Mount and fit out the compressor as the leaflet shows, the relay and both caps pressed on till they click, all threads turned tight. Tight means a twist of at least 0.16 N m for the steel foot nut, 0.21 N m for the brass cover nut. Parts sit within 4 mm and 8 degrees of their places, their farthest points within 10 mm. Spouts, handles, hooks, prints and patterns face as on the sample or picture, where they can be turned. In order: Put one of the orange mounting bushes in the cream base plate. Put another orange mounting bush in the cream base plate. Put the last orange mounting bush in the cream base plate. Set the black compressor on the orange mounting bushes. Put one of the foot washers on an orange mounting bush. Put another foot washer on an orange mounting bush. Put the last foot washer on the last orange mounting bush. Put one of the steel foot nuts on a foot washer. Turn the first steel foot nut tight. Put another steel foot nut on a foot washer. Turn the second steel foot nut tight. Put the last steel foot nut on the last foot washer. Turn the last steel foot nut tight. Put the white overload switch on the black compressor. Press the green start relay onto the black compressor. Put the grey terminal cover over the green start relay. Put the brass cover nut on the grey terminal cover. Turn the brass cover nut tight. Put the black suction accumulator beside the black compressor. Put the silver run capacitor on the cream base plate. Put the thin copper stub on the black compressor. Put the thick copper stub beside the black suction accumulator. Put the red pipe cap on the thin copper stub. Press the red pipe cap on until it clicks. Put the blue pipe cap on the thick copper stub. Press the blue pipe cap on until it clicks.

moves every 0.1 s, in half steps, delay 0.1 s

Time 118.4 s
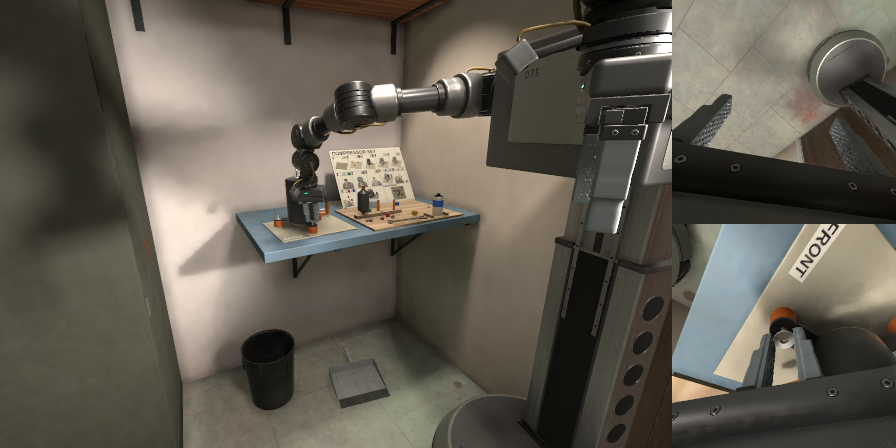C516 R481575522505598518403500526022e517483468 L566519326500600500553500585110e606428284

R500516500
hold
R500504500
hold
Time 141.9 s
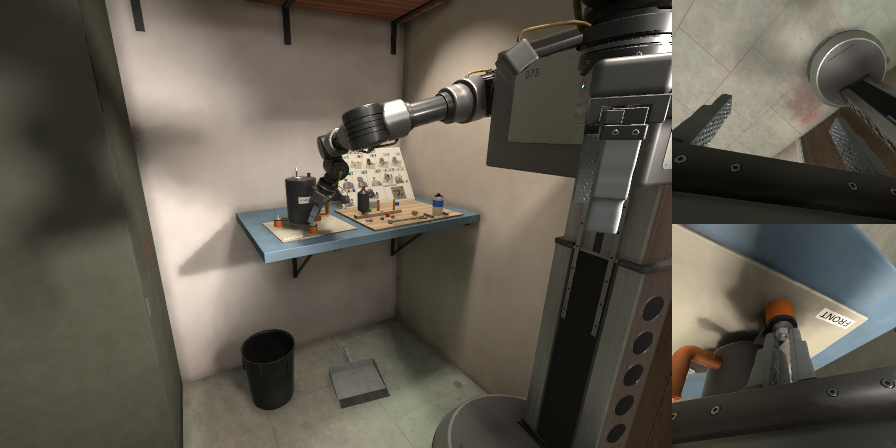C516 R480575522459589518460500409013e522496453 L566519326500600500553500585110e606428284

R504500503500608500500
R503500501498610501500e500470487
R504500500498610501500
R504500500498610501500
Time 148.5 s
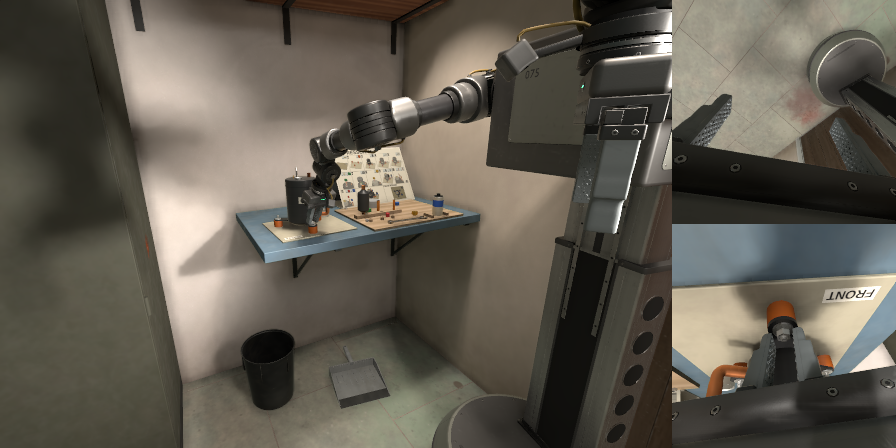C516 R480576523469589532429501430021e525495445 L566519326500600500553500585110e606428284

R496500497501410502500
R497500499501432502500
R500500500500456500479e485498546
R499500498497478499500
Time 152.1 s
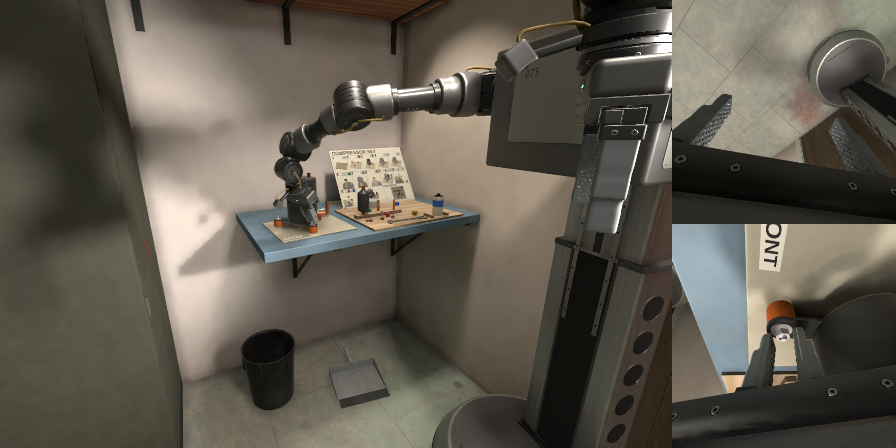C516 R482576523530589535423500564021e516482476 L566519326500600500553500585110e606428284

R500500500500456500500
R499500498500426500500
R497498499500404500500
R495496498501392502500e536542382
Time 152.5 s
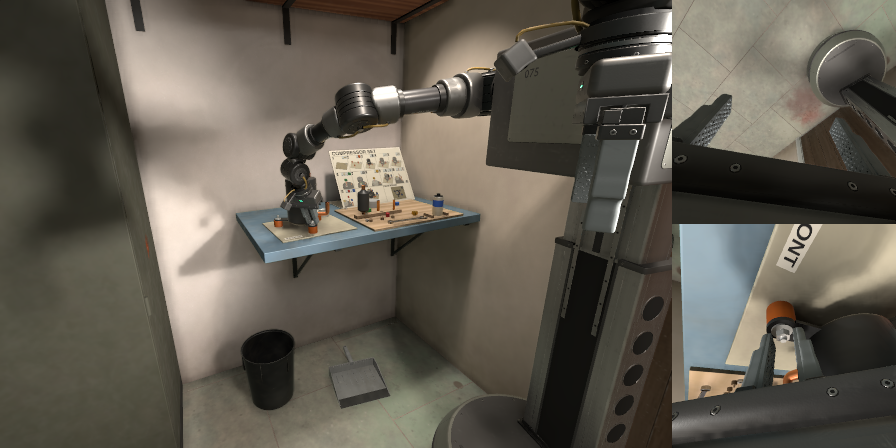C516 R481576523515589543405501532021e517485464 L566519326500600500553500585110e606428284

R496496500501400502500
R498498501500424500500
R498502501500452500478
R496502502500476500500
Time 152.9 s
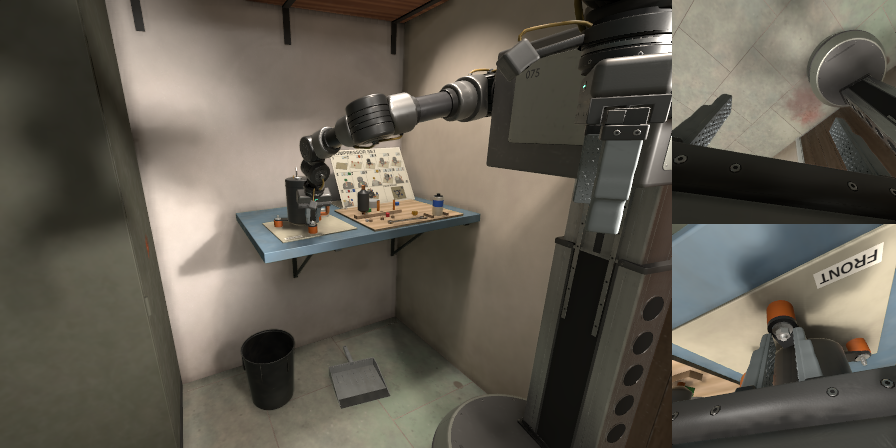C516 R481575523487589543404500471021e524492446 L566519326500600500553500585110e606428284

hold
hold
R500500500500504500500
R500500500500514500500
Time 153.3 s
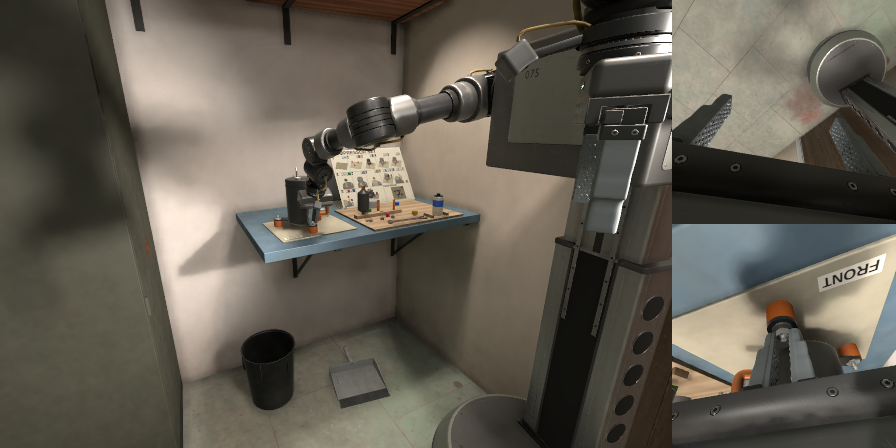C516 R481576523484589542406500465013e525494445 L566519326500600500553500585110e606428284

R500500500500524500500
R500500500500528500500
R500500500500524500500
hold
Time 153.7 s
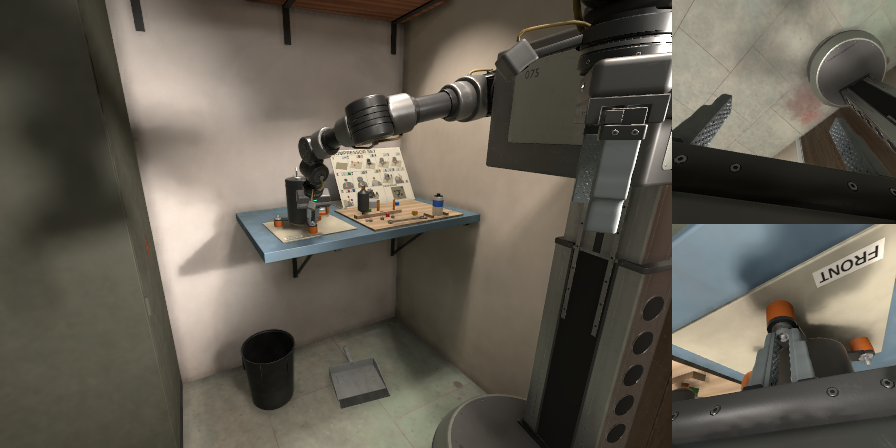C516 R481576523491589545402500480012e524492446 L566519326500600500553500585110e606428284

hold
hold
R500500500500500500510
R500500500500500500509
hold
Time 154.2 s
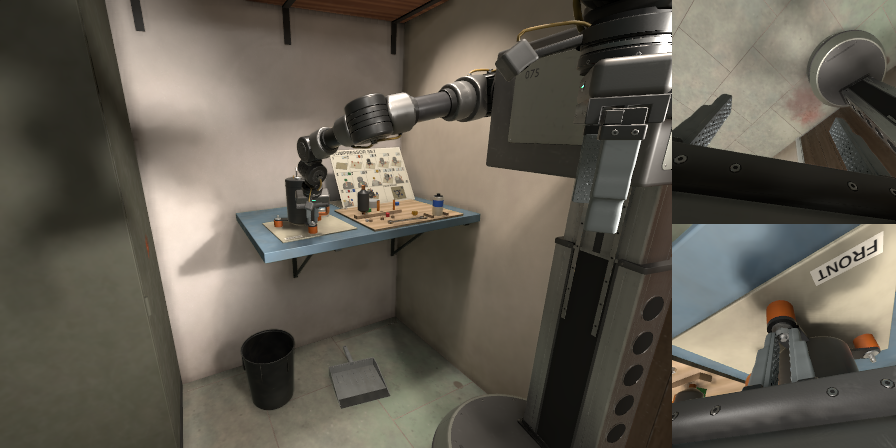C516 R481576523493589545401500484013e523492447 L566519326500600500553500585110e606428284

R500500500
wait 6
R501500502
hold
hold
hold
R500500500500482500500
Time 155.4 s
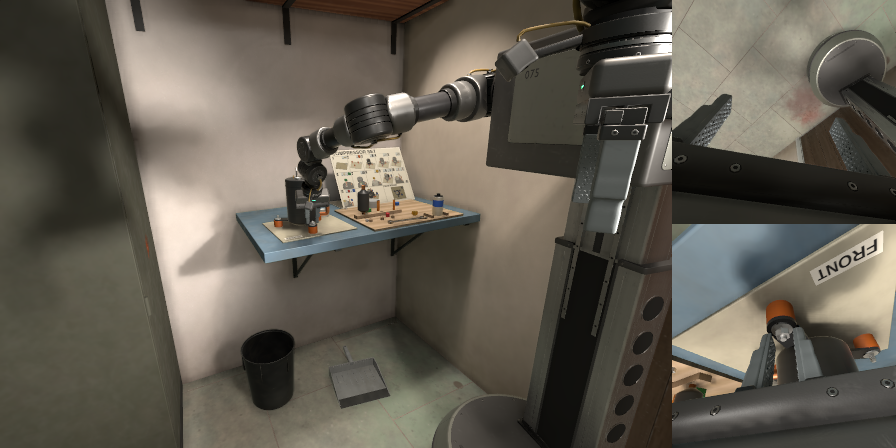C516 R481576523493589545401500484021e523492447 L566519326500600500553500585110e606428284

R500500500500458500500
R499500498500426500500e512520480
R496500497498402501500
R497500499500394500500
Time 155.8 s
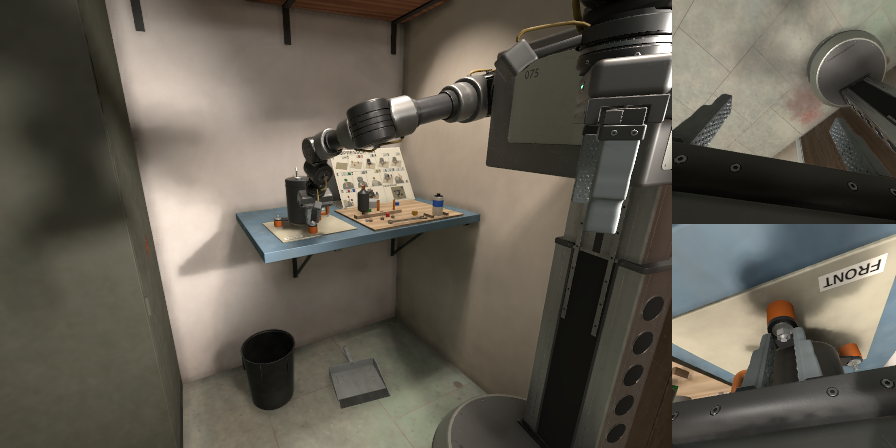C516 R481576523481589541410500457021e525495445 L566519326500600500553500585110e606428284

R498500501500400500500
R497500499500426500500e485508546
R497500499500452500478
R499500498500476500500
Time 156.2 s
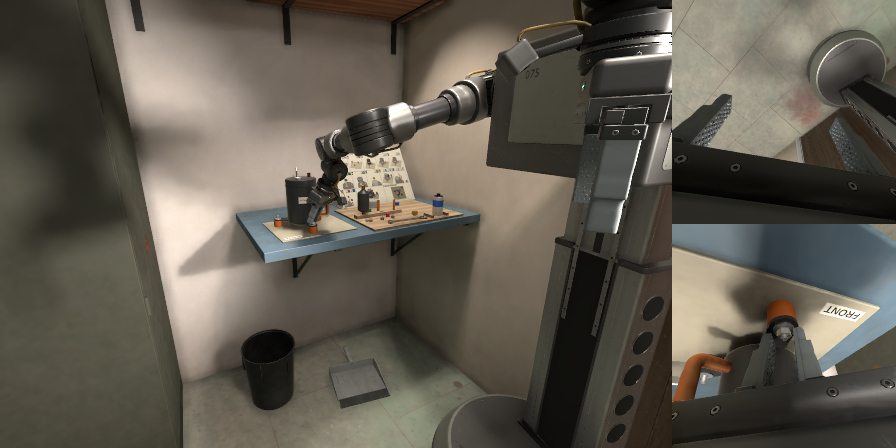C516 R480576523460589521455500411021e524499450 L566519326500600500553500585110e606428284

R502500499500490500500
hold
R502500499500504500500
R503500501500522500500
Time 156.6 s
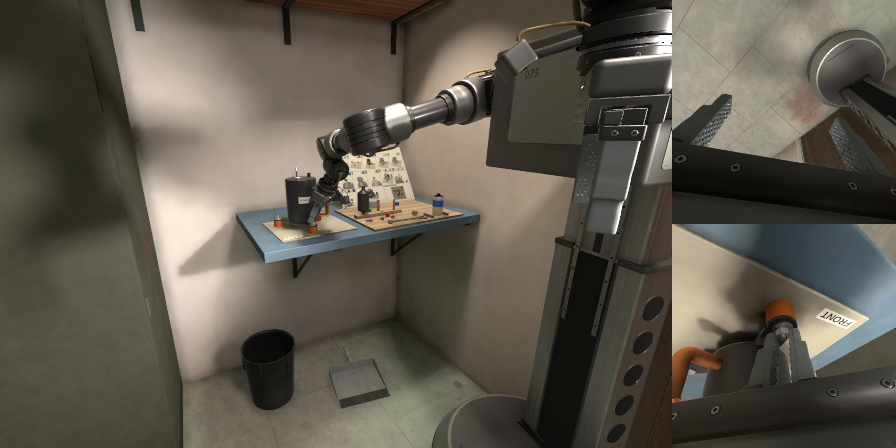C516 R480576522457589516465500406013e523499453 L566519326500600500553500585110e606428284

R503500501500542500500
R504500503499574498500
R504500503499602498500e509476461
R505500502500616500500
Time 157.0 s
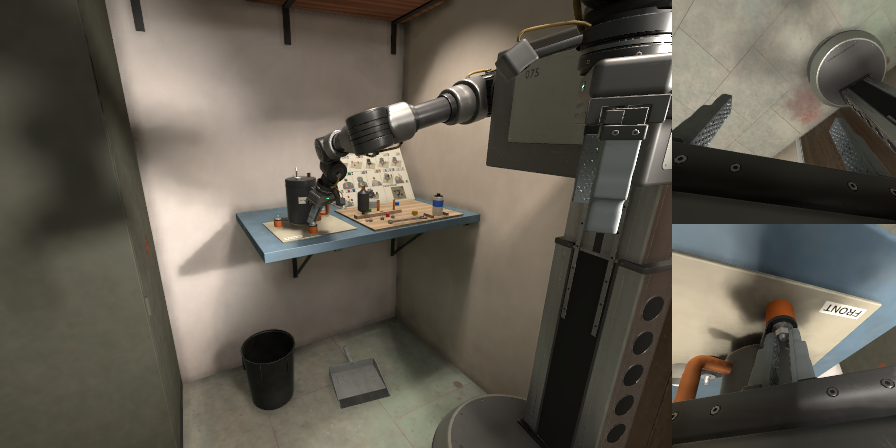C516 R480576523464589527440500420013e525498447 L566519326500600500553500585110e606428284

R504500500500620500500
R504500500500618500500e473454548
R504500500500618500500
R506500499499612503500
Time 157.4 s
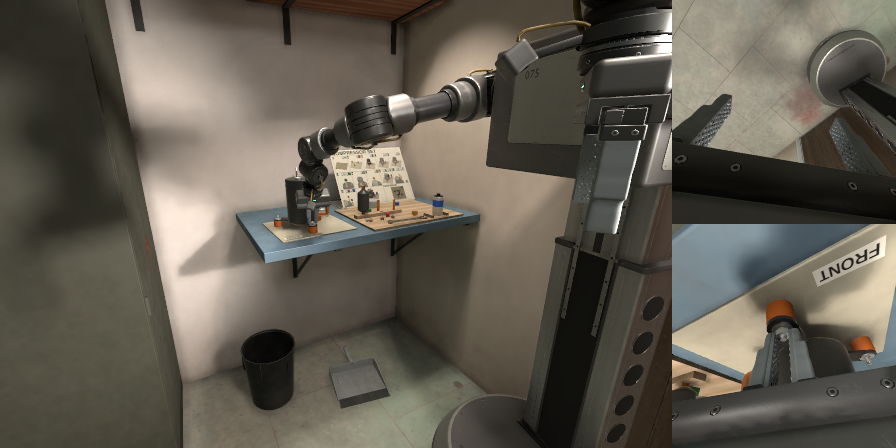C516 R481576523496589545401501489013e523491449 L566519326500600500553500585110e606428284

R504502498499602503510
R504500498499576503508
R501500497499550503500
R499500498499524503500
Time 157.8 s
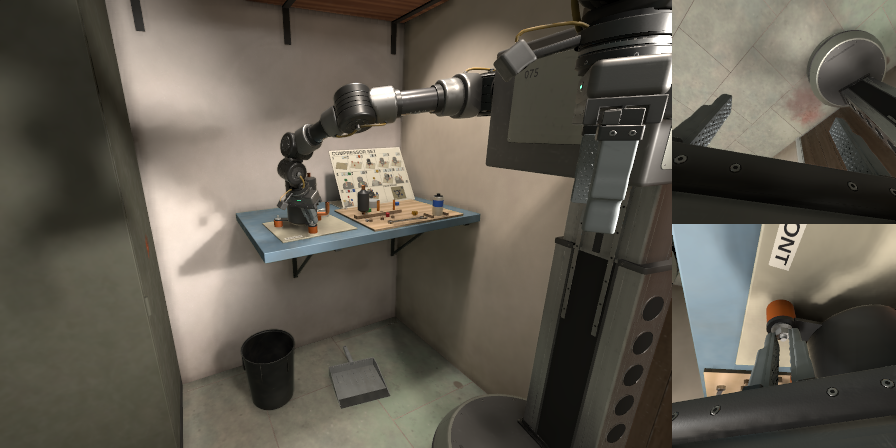C516 R482576523526589538417500555013e516484471 L565519326500600500553500585110e606428284

R499500498498506501500
R500500500500484500500
R499500503500464500500
R498500501500434500500e517518401
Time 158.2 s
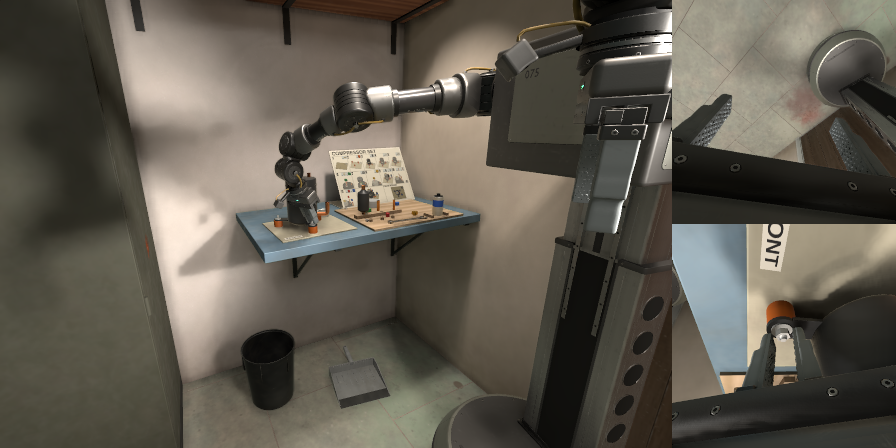C516 R482576523528589536421500561021e516483474 L566519326500600500553500585110e606428284

R497498499500410500500
R497498499500394500500
R496498500500390500500e537546407
R496498500500390500500
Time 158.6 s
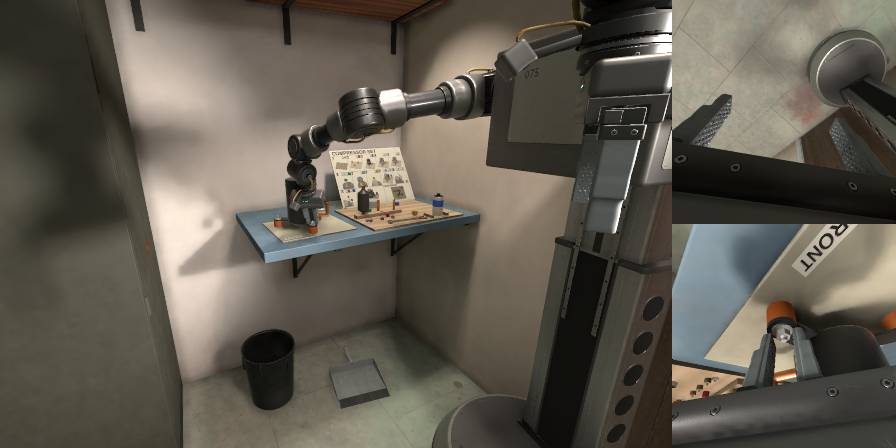C516 R481576523504589545400500509021e521490453 L566519326500600500553500585110e606428284

R496500500500390500500
R496502500500390500500
R496502497500392500500e495522525
R496500497500398500500
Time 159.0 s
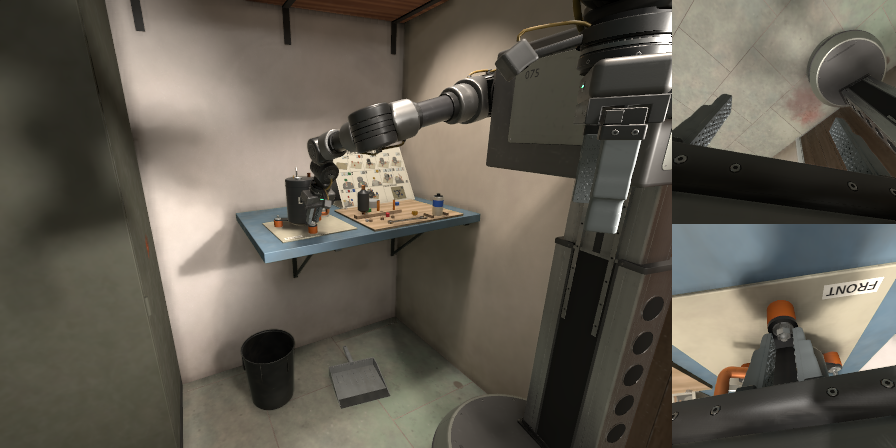C516 R481576523472589535422500437021e526498445 L566519326500600500553500585110e606428284

R496500497498410501500
R497500499498434501500
R498500501500456500479
R499500498500478500500
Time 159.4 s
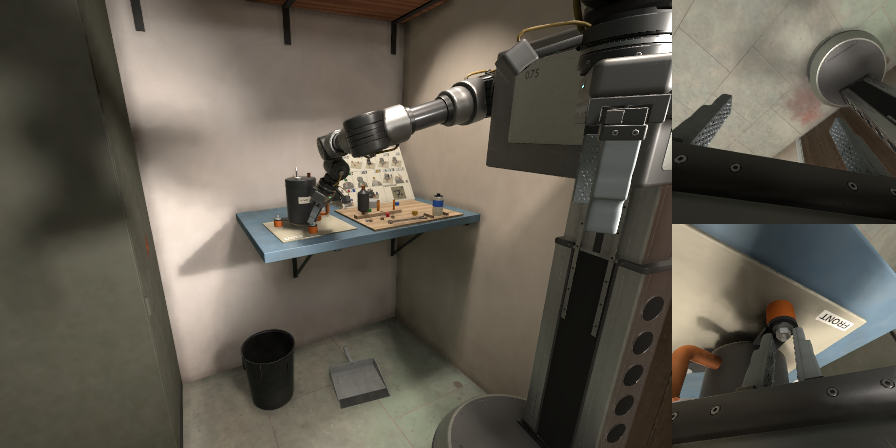C516 R480576522456589512473500404021e522500455 L566519326500600500553500585110e606428284

hold
hold
R503500501500504500500
R503500501500518500500
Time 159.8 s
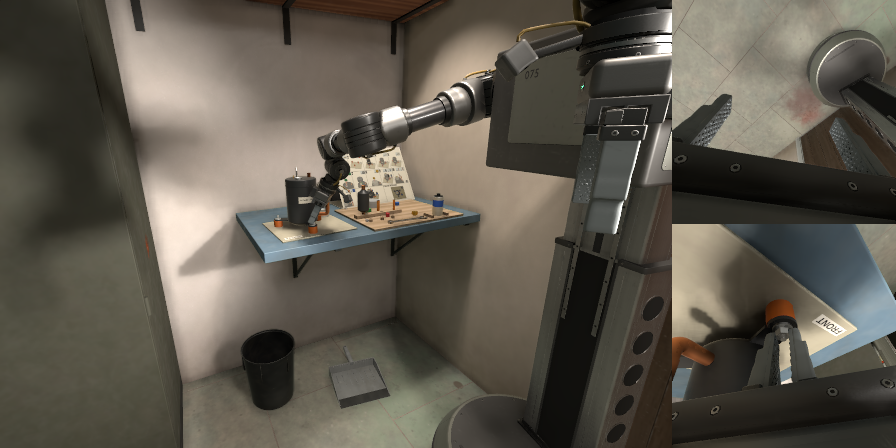C516 R480576522455589508483500401013e522501458 L566519326500600500553500585110e606428284

R503500501500540500500e509490461
R504500503500572500500
R504500503499598498500
R504500503498612501500
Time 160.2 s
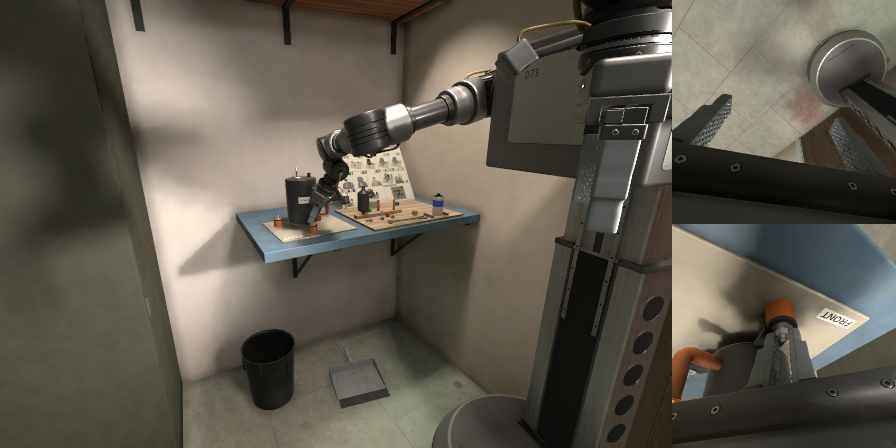C516 R480576522459589520457500410013e524499450 L566519326500600500553500585110e606428284

R505500502498616501500e502470479
R505500502498618501500
R504500500498618501500
R504500500498616501500e464450579
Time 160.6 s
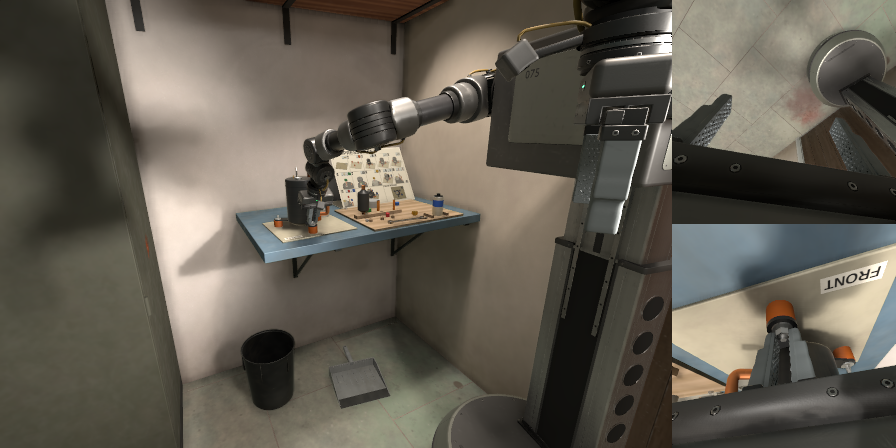C516 R480576523482589542409501458013e525495446 L566519326500600500553500585110e606428284

R504502498498612501500
R504500498499594503500
R502500499499574503500
R502500499499550503500
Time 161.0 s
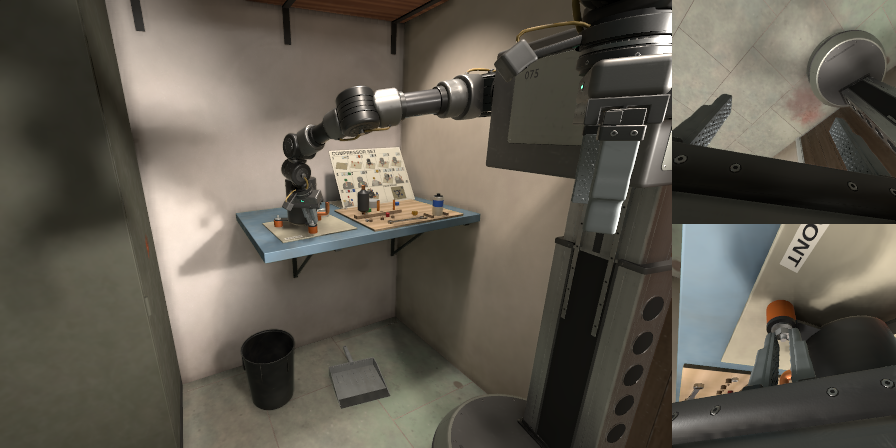C516 R481576523517589543407501536013e518486465 L566519326500600500553500585110e606428284

R500500500501530502500
hold
R497500499501504502500
hold
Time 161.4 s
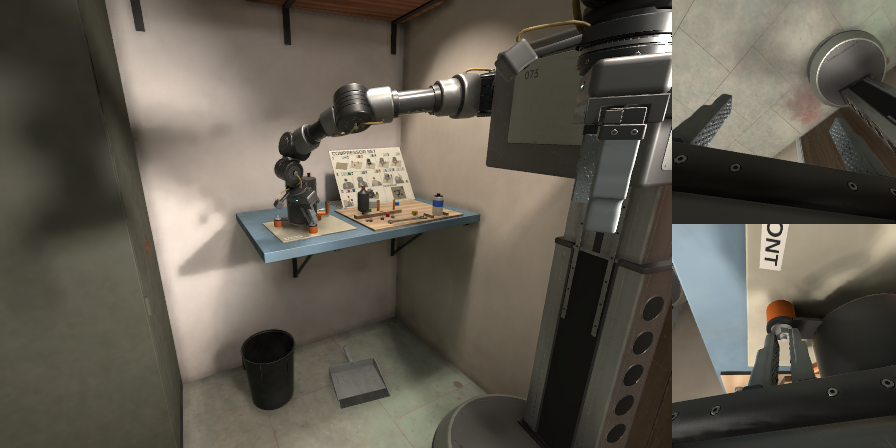C516 R482576523530589535423500564013e516484476 L566519326500600500553500585110e606428284

hold
R497500499500500500510
R497500499500500500508
hold
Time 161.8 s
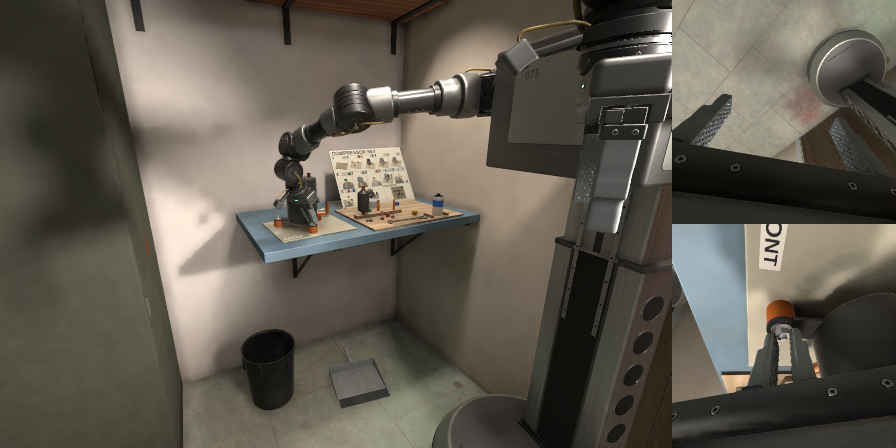C516 R482576523530589535423501564021e516484477 L566519326500600500553500585110e606428284

hold
R503500501
hold
R500500500500496500500
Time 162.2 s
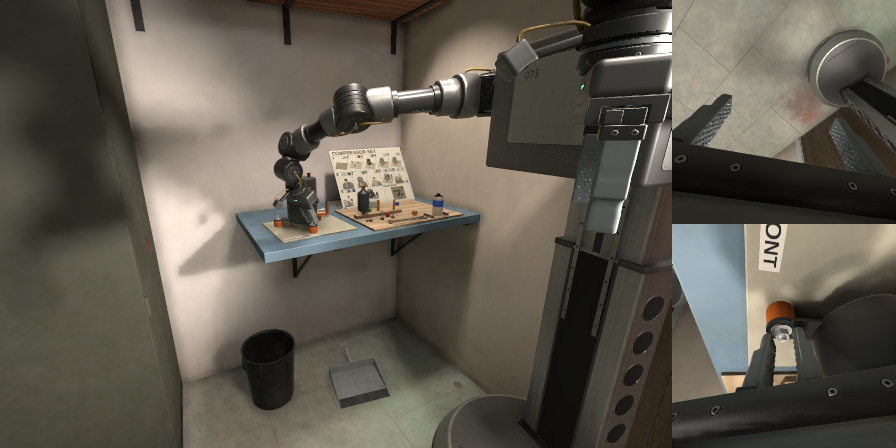C516 R482576523530589535423500564021e516484476 L566519326500600500553500585110e606428284

R500500500500482500500
R500500500500464500500
R500500500500436500500e517514401
R497498499500410500500
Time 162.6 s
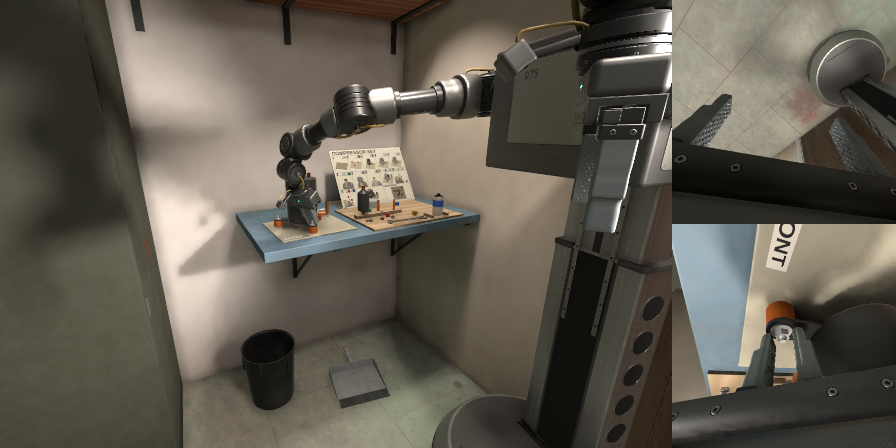C516 R481576523523589539413501550021e516485471 L566519326500600500553500585110e606428284

R498496501501396502500
R496498500501392502500
R496500500500390500500
R496502500500390500500e520536469
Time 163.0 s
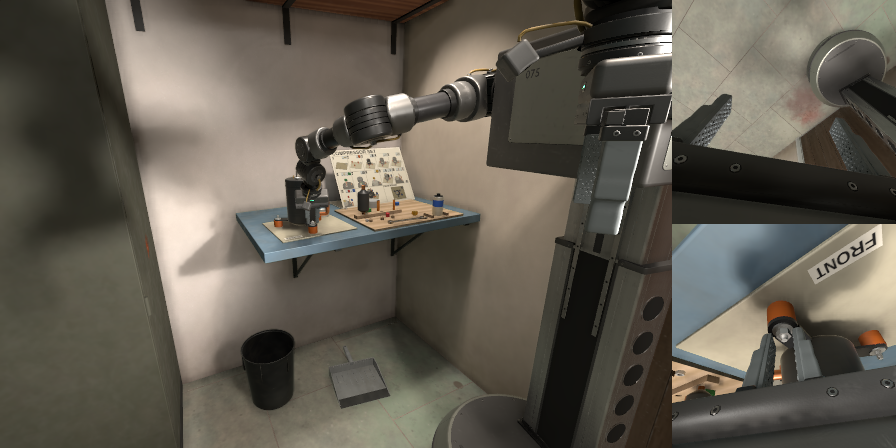C516 R481576523491589545402500480021e523493448 L566519326500600501553500585110e606428284

R496500500500390500500
R496500500500390500500
R497500499500398500500
R497500499500410500500e479510565
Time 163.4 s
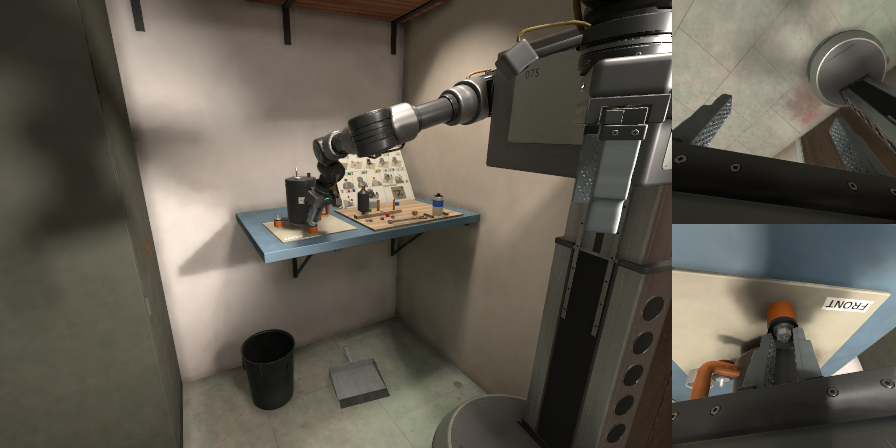C516 R480576523463589526443500418021e526499446 L566519326500600500553500585110e606428284

R499500498500432500500
R499500498498456501479
R499500498498478501500
hold
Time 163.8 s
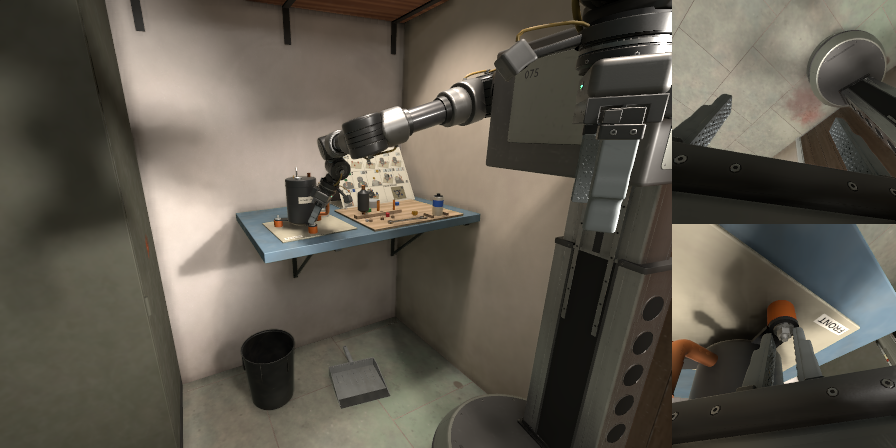C516 R480576522455589508482500402018e522501457 L566519326500600500553500585110e606428284

hold
R500500500500504500500
R501500502500520500500
R501500502500542500500
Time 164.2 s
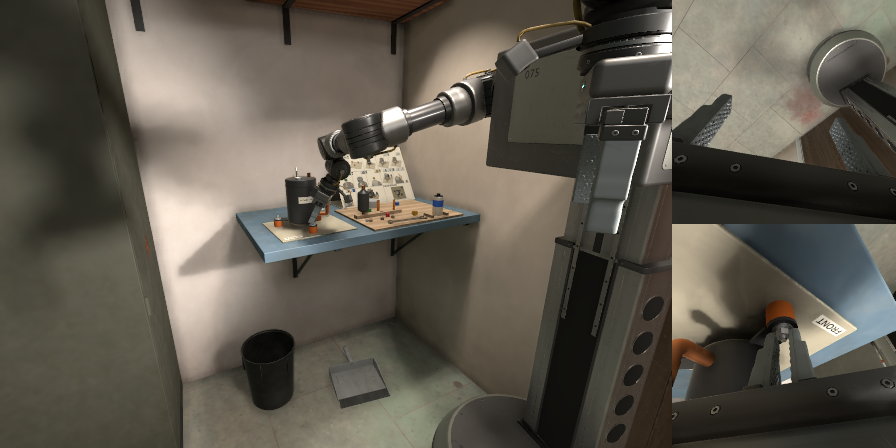C516 R480576522455589508481500402013e522501458 L566519326500600500553500585110e606428284

R502500504501572497500
R502500504499598498500e519482436
R502500504500612500500
R504502503500616500500
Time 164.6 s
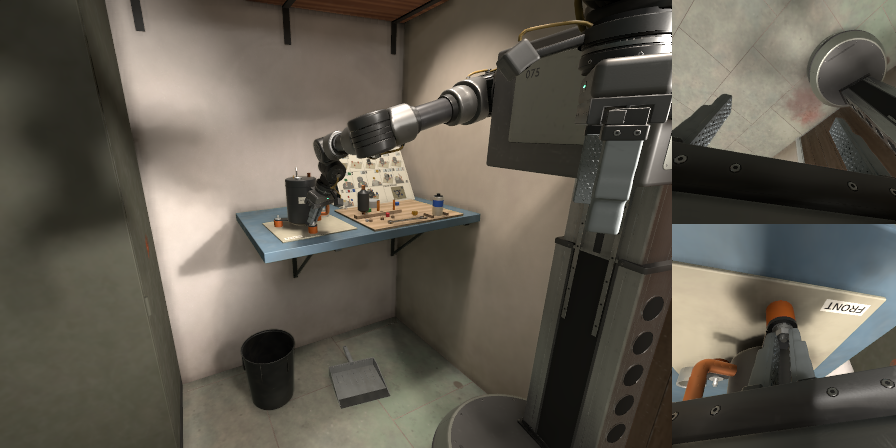C516 R480576523467589531433500426013e525500447 L566519325500600501553500585110e606428284

R504502503500616500500e484458513
R504502503500616500500
R505502502498616501500
R505502502498610501500
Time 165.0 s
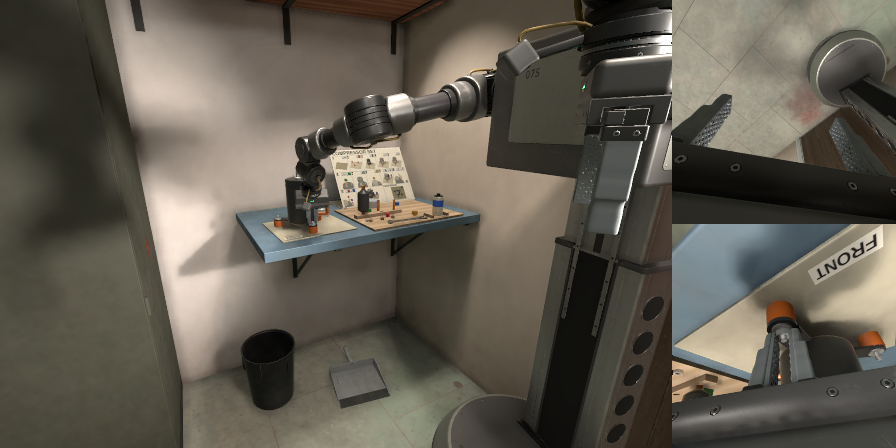C516 R481576523500589546400500499012e523492448 L566519326500600501553500585110e606428284

R504502500498594501500
R503502501498574501500
R503500501498548501500
R501500502499530503500
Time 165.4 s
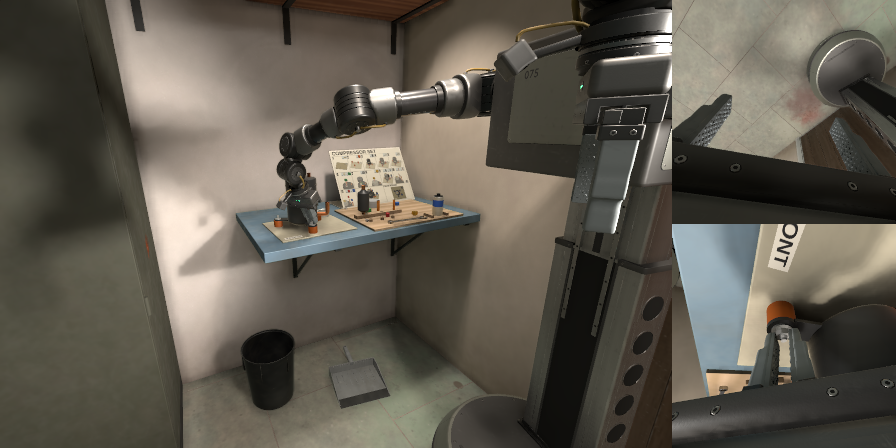C516 R482576523526589538418500557012e517485469 L566519326500600500553500585110e606428284

hold
hold
hold
R501500502500500500500
hold
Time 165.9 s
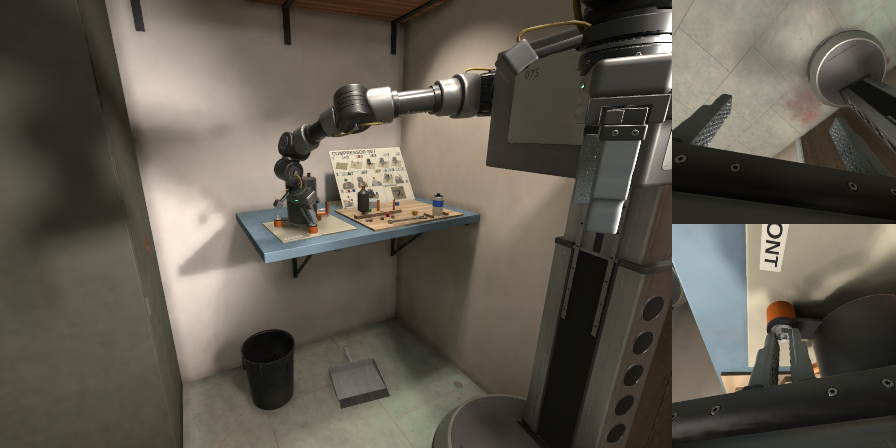C516 R482576523529589535423500564012e516484476 L566519326500600501553500585110e606428284

hold
hold
R501500502500500500510
R501500502500500500509
hold
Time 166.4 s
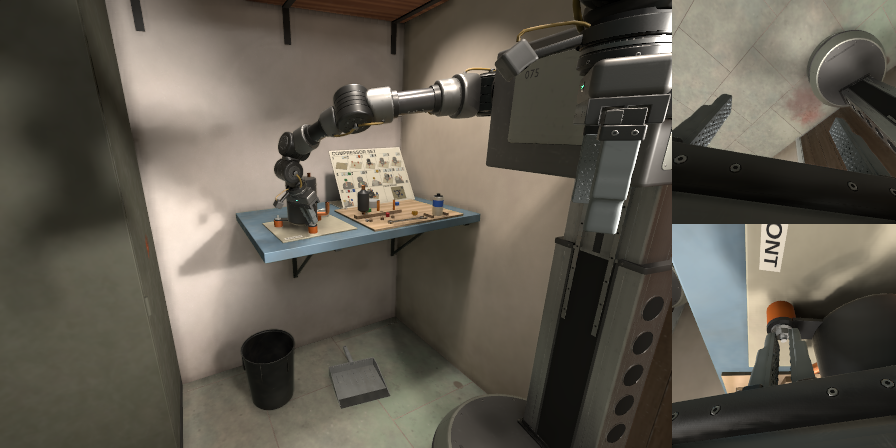C516 R482576523530589535424500564015e516484476 L566519326500600500553500585110e606428284

hold
hold
hold
R500500500500490500500
R500500500500474500500
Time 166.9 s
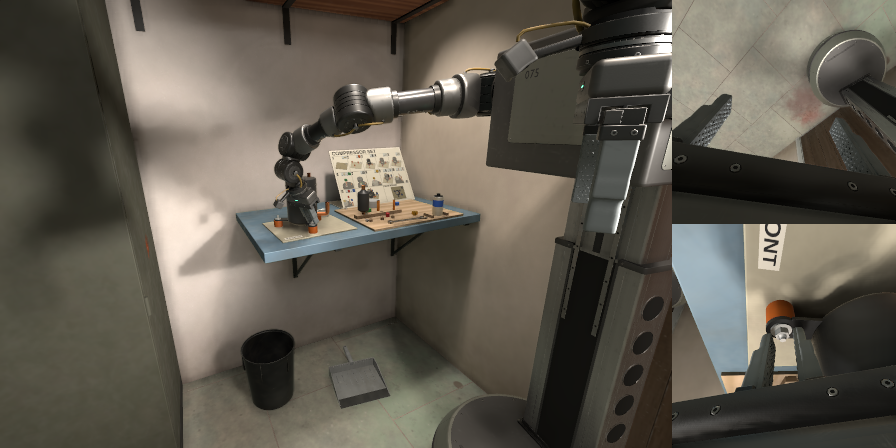C516 R482576523529589535424500564021e516484476 L566519326500600500553500585110e606428284

R500502500498450501500
R497500499498422501500e522526390
R497498499500400500500
R496498500503392501500
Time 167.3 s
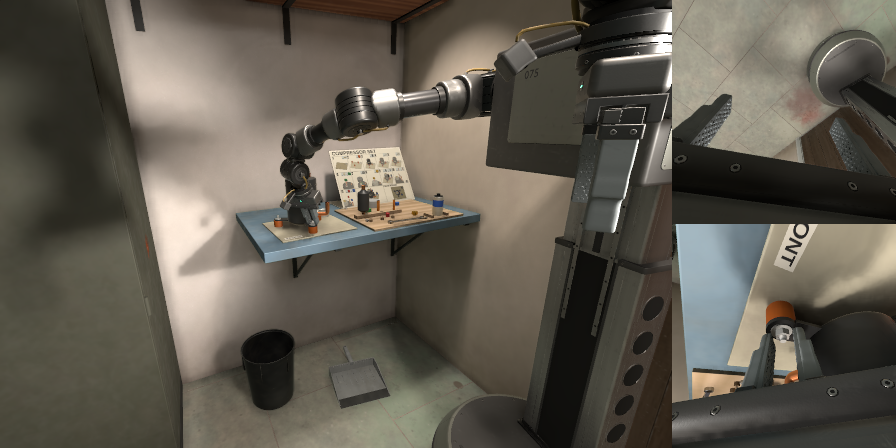C516 R481576523516590542407500536021e518487462 L566519326500600500553500585110e606428284

R496498500501390502500e536548421
R496500500500392500500
R496500500500390500500
R495502498500390500500e502528512
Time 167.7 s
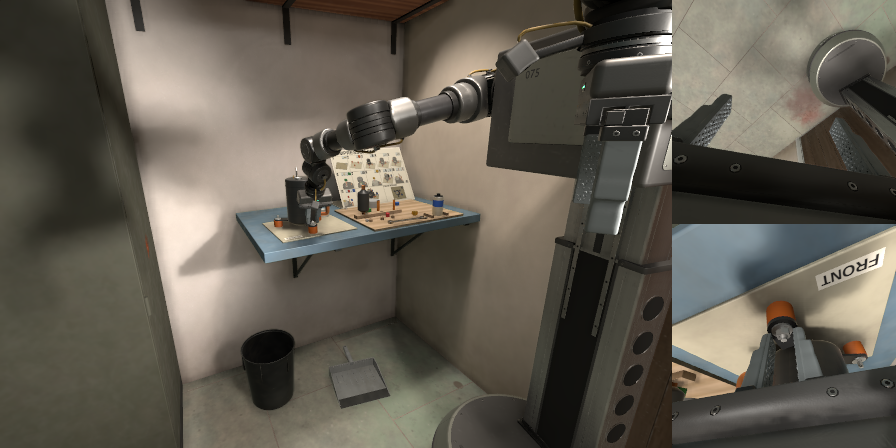C516 R481576523483589542408500462021e525496445 L566519326500600500553500585110e606428284

R496500497500396500500
R497500499500402500500
R499502498500420500500
R497500499500444500500
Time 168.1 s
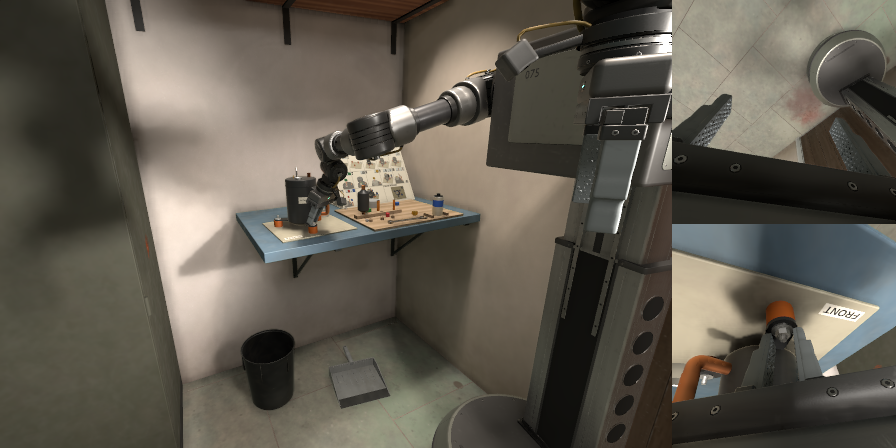C516 R480576522460589520457500410021e524502450 L566519326500600501553500585110e606428284

R499500498498468501478
hold
R501500497500496500500
hold
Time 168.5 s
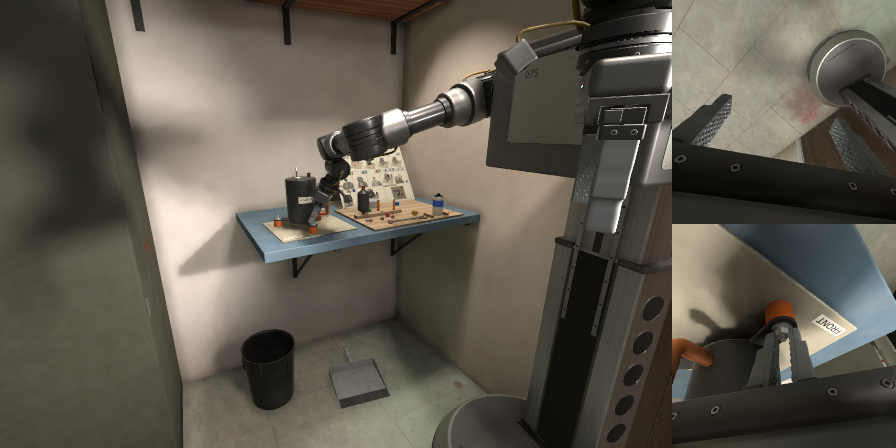C516 R480576522455589508483500401013e522503458 L566519326500600500553500585110e606428284

R500500500500510500500
R501500502500530500500e507492470
R501500502499558498500
R504502503499586498500
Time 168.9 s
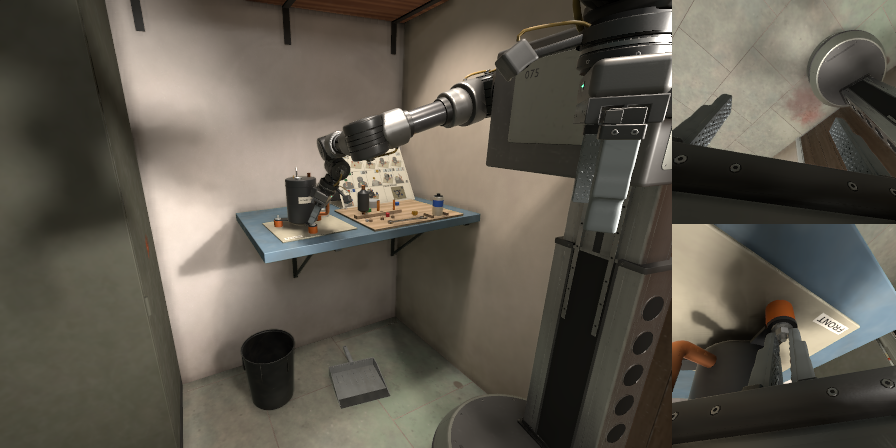C516 R480576522456589511475500403013e523502455 L566519326500600500553500585110e606428284

R504502503500606500500e518482439
R504502503500614500500
R505502502500618500500
R504502500500618500500
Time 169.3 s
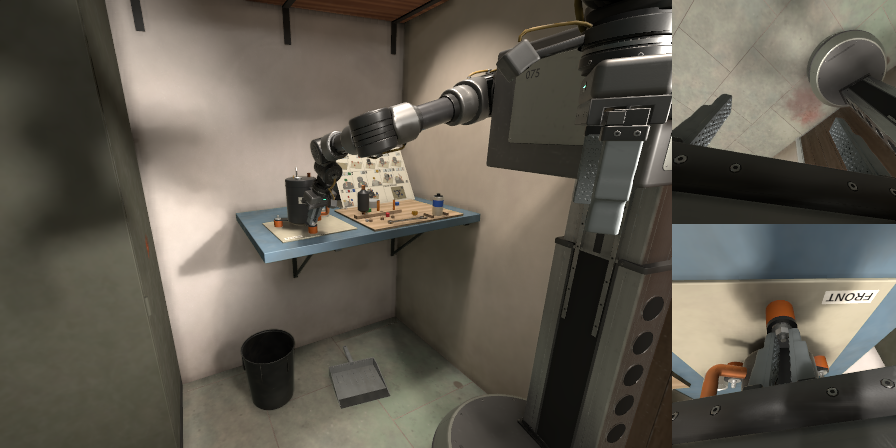C516 R480576523473589537419500441013e526499445 L566519325500600501553500585110e606428284

R504502500500618500500e465448563
R504502500498616501500
R504502498498606501500
R504502498498588501500
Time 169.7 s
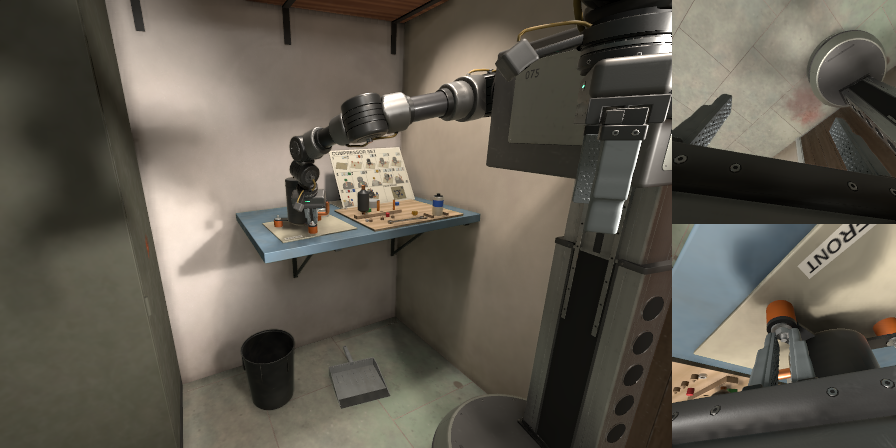C516 R481576523509589546402501518013e520490455 L566519326500600501553500585110e606428284

R502502499499566503500
R499502498496542502500
R499504498496524502500
hold
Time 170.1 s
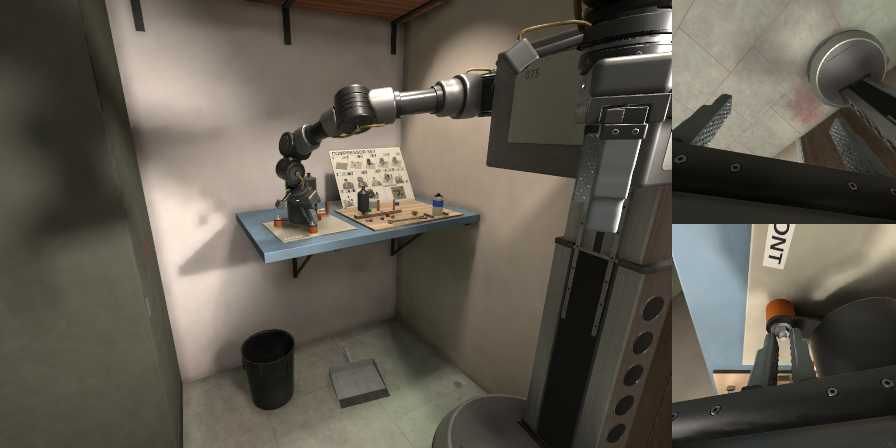C516 R482575523528589537420500561014e516485474 L566519326500600500553500585110e606428284

hold
R497504499500502500510
R497504499500502500506
hold
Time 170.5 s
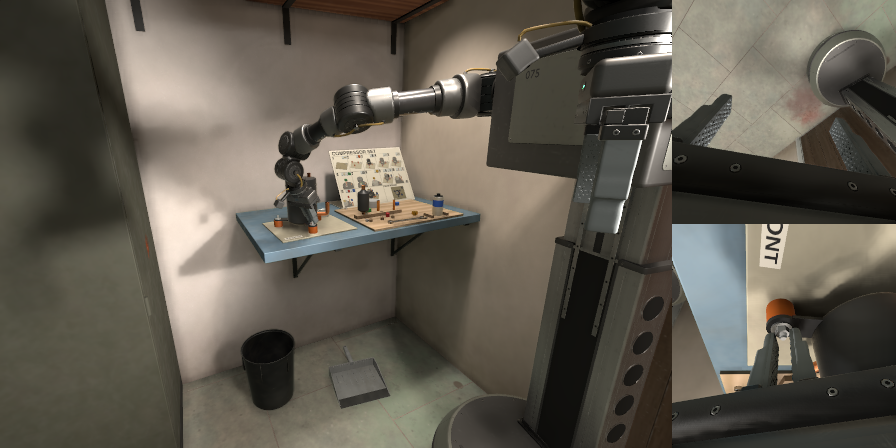C516 R482575523530589535423501563014e516484476 L566519326500600500553500585110e606428284

hold
R500498500
hold
hold
